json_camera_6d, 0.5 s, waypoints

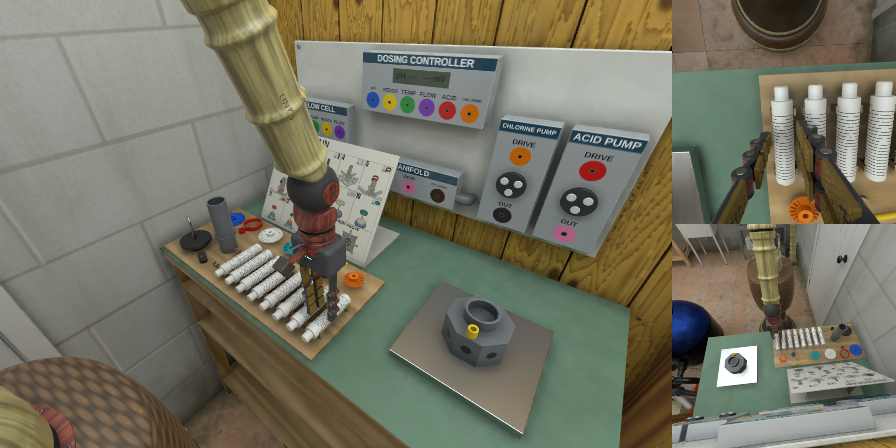R -25 170 652, 4 83 56, -77 -33 54, 32. Base. Camera 571, -3 -83 -56
{"arm": {"position": [-0.025, 0.170, 0.652], "rotation": [-0.637, 0.453, -0.624, -0.770, -0.334, 0.543], "gripper": 0.032}, "base": [0.000, 0.000, 0.000]}

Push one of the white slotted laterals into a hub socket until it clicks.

{"arm": {"position": [-0.024, 0.192, 0.666], "rotation": [-0.637, 0.457, -0.621, -0.769, -0.332, 0.546], "gripper": 0.032}, "base": [0.000, 0.000, 0.000]}
